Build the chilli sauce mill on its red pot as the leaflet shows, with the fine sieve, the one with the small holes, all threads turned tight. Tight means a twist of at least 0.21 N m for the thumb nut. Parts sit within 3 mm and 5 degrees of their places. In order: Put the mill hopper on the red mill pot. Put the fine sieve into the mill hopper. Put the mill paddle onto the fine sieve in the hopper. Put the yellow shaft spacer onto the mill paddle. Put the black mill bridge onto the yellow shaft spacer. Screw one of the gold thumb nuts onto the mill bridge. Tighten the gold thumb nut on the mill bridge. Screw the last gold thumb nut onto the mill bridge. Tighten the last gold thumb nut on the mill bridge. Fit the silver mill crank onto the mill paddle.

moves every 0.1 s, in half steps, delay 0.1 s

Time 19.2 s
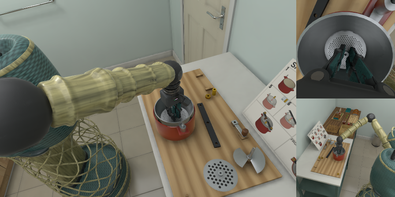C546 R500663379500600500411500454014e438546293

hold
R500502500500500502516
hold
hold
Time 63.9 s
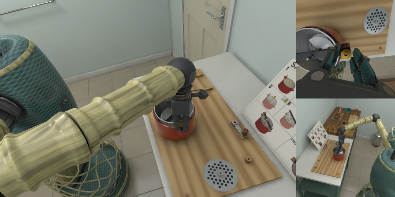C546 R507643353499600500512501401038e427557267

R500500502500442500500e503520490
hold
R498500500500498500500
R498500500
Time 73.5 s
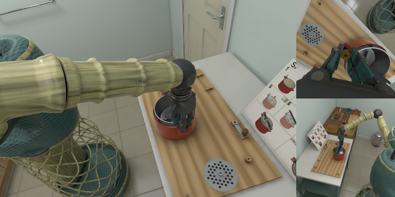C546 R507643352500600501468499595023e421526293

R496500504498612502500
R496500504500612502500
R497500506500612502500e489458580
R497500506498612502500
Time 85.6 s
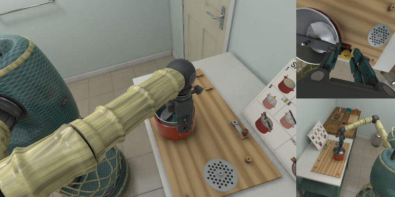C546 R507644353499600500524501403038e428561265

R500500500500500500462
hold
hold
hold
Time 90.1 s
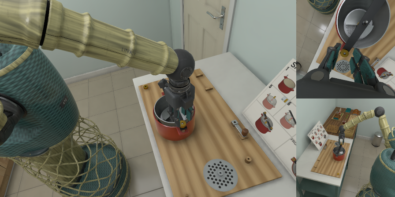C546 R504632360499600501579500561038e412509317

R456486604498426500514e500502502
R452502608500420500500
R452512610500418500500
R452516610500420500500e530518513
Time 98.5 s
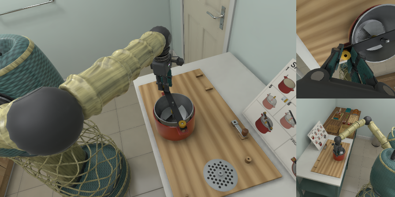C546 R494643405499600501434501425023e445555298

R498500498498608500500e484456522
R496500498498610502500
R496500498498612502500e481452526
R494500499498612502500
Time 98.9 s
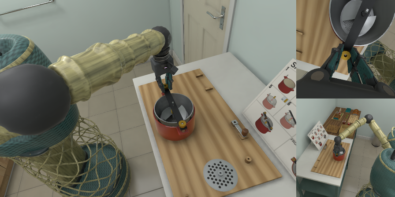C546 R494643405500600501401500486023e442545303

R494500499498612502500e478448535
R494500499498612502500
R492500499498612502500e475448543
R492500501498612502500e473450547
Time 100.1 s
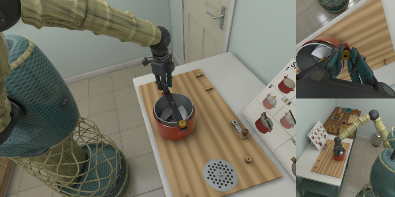C546 R494643405500600501577499563023e422513339

R495500507500612502500
R495500507500610502500e464476589
R495498507498578502500
R495498507498534502500
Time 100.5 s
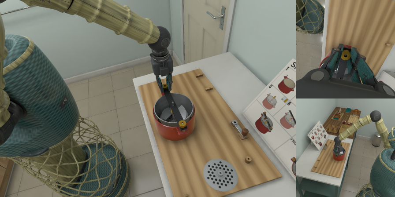C546 R494643405500600500600500503023e415508356

R495498507500508502500
hold
R495500507500498502515
hold
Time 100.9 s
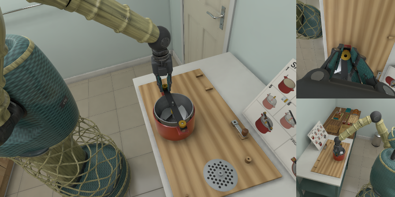C546 R494643405500600500600500502029e415508357

hold
hold
R500500500502498500500
R500498500502470500500
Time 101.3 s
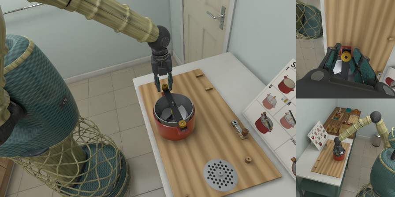C546 R493643406499600500600501502038e415508357

R500498500500428500500e525514439
R502500498500402500500
R502500496502396500500e537528417
R500500498500396500500e537532417
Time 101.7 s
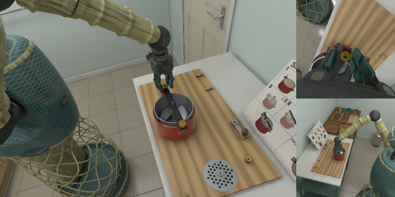C546 R494643405499600501579500561038e421512342

R500500500500396498500
R500500500500396500500e534540428
R500500500500396500500
R502500498502398500500e532546432
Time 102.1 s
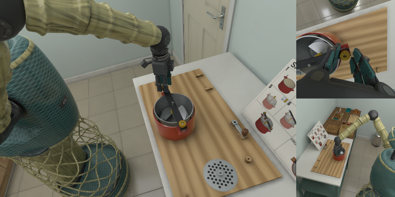C546 R493643405499600500513500599038e429520327

R500500500502398500500
R500500500500396500500e532552442
R498500500500396500500
R500500500500396500500e527552451
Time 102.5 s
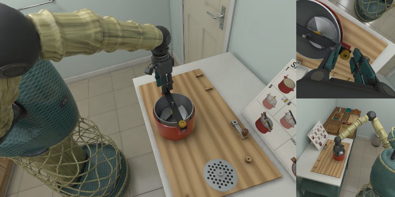C546 R493643405499600501440499580038e435531314

R500500500500396498500
R500500500500396498500e524550461
R498500502500396500500
R500502500500398500500e522550467
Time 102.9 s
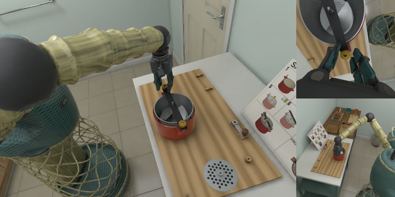C546 R493643405500600500401499515038e440541306

R500500500500396500500
R500500500500396500500e519548472
R500500502500396500500
R500502500500396500500e518546478
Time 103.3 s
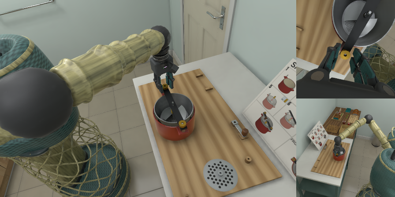C546 R493643405499600500419500441038e444551300

R500500500500396500500
R500500500500396500500e514542482
R498500502500396500500
R498502500500396500500e512540484
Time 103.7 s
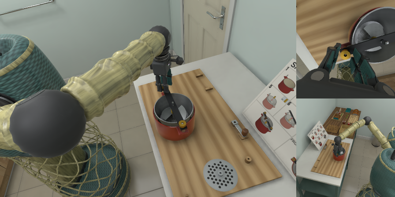C546 R493643405499600500483500401038e447560297

R500500500500396500500
R500500500500396500500e511538487
R500500500500398500500
R500502500500428500500e507528491
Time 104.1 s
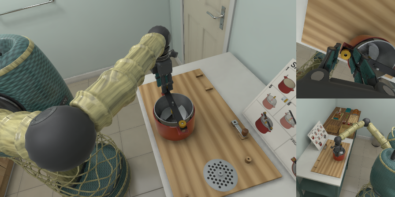C546 R493643405499600500562501422038e450567294

R500500502500468500500
hold
hold
R498500500500500500480
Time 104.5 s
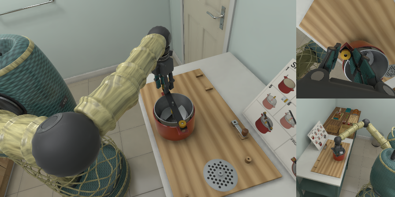C546 R494643405499600500568501427038e450569294

hold
hold
hold
R500498502500502500500
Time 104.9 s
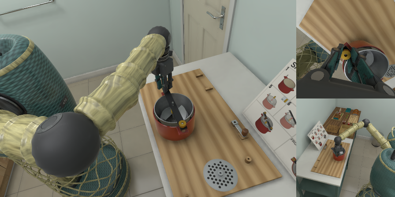C546 R493643405499600500568501427023e450569293

R500498500500532500494
R498498500500574500500e493476505
R498498500500600500500
R498500500500606500500e489464511
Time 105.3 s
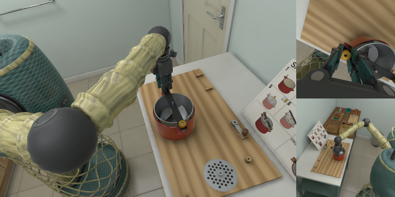C546 R494643405499600501519501402023e449565295

R498500500500606500500
R498500500500608500500e489464513
R498500500500608502500
R498500500500606502500e486460516
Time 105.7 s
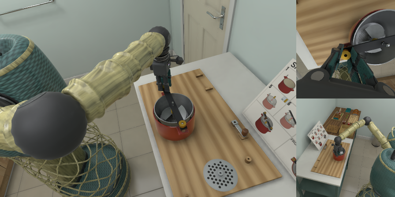C546 R494643405499600501443501418023e446557297

R498500500498608500500e486460520
R498500500498610500500
R498500500500612502500e483452526
R498500500500612502500
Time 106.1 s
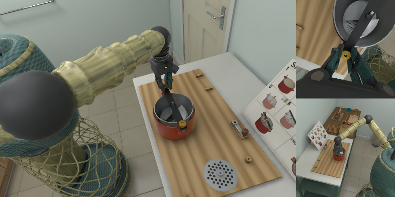C546 R494643405499600501401500485023e443547302

R498500500498612502500e480450533
R498500500498612502500
R498498500498612500500e476450539
R496498500498612500500
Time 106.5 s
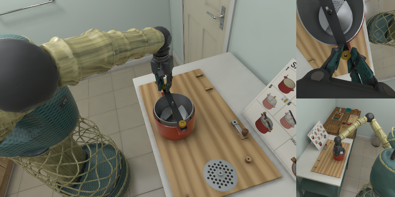C546 R494644405500600501423499563023e438537310

R496498500500612502500
R496498502500612502500e472446552
R496498502498612502500
R496498502498612502500e469450562
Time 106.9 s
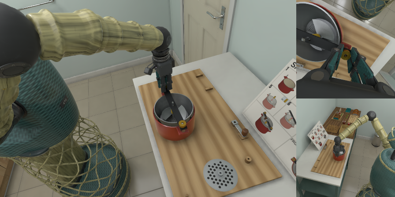C546 R494644405499600501485499599023e432525321

R496498502498612500500
R496498502498612500500e464452571
R496498502500612500500
R496500502500612502500
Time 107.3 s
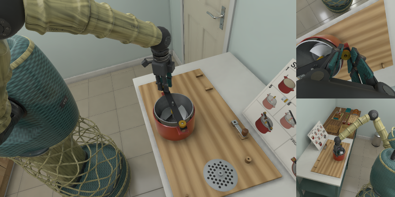C546 R494644405499600501571499571023e424515335

R496500502498612502500e463466585
R496500504498612502500
R496498502498594500500
R496498502498552500500
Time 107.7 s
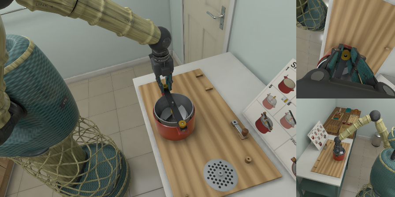C546 R494644405499600501599500510023e417509353

Re495498511
hold
hold
R496498502500498500515
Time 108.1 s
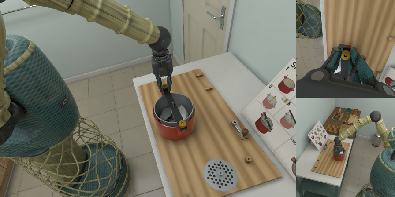C546 R494644405500600500600500503023e416509354

hold
hold
hold
R500502500500482502500
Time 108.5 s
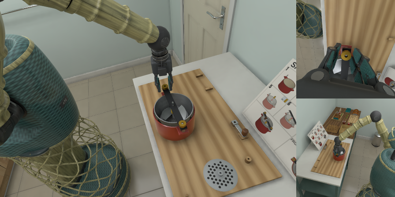C546 R493643405500600500600500505038e416508354

R500502500500440500500
R500500500500404500500e534522424
R500498500502390500500
R502500500502388500500e540536413
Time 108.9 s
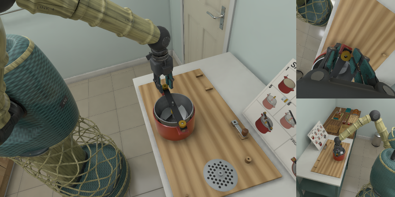C546 R493643405499600501580500560038e422513341

R500500500500388500500
R500500500500388500500e538546423
R500500500500390500500
R500500498500390500500e534552432
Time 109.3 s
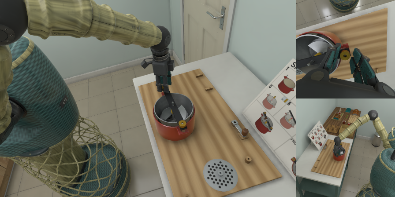C546 R493643405499600500499500600038e430522325

R498500500500388500500
R500502502502388500500e531556440
R500500502502388500500e530556446
R500500500500388498500e526554449
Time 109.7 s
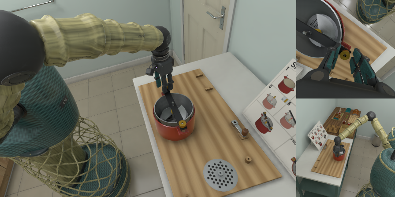C546 R493643405499600501433499574038e437534312

R500500500500388498500
R500500500500388500500e524552463
R500500500500388500500
R500502500500390500500e521552469
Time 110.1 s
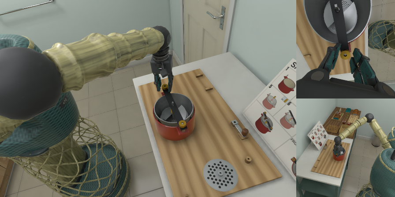C546 R493643405499600500401499489038e442544304

R498500500500390500500
R500500502500390500500e519550474
R500500502500390500500
R500502500500392500500e516544480
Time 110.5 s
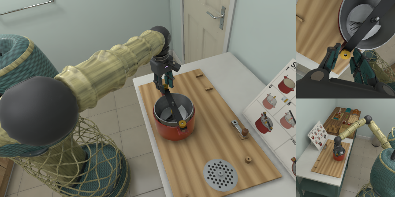C546 R494643405499600500432500427038e446555299

R498500500500394500500
R498500500500394500500e512542484
R500500502500394500500
R500502500500394500500e511538487
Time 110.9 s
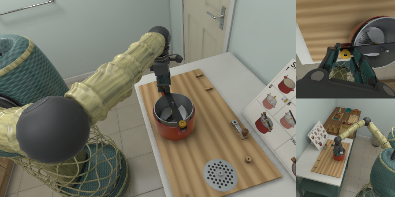C546 R493643405499600500505500400038e448563296

R500500500502394500500e511538487
R500500500500398500500
R500500500500432500500e506520495
R498500502500474500500
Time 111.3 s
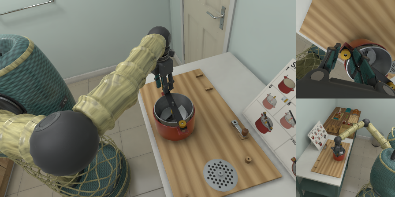C546 R493643405499600500567501425038e450569294

R500500502
hold
R500500500500502500480
hold
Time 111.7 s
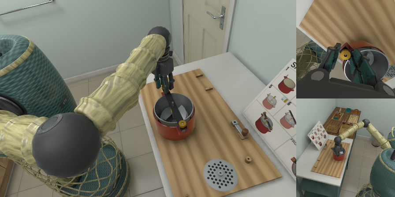C546 R494643405499600501568501426038e450570293

R498500500500500500500
hold
R498500500500504500500
R498500500500540500500e498492502
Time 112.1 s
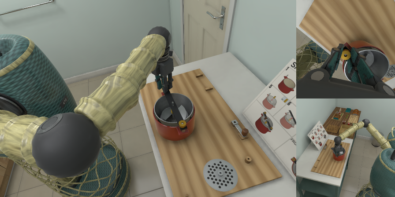C546 R494643405499600501567501426023e450570293

R498500500500580500494
R498500500500602500500e491466511
R498500500498608500500e491466511
R500500500500608502500
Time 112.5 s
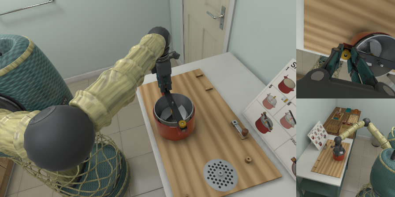C546 R493644405500600501506501400023e449564295

R500500500500608502500e487462514
R498500500498608500500
R498500500498608500500e486458518
R498500500498606500500
